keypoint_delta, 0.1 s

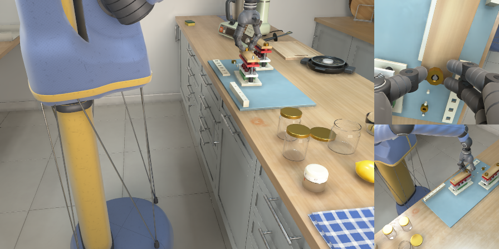R 298 432 1591, 1 100 0, -96 1 -29, 28, tips 0 -26 177, 15 25 178, -15 23 178. Base. Camera 1518, 0 48 87, 100 0 0

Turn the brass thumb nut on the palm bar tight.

R499501501502499510501499488t500501499i500500500m500501500 B500500500
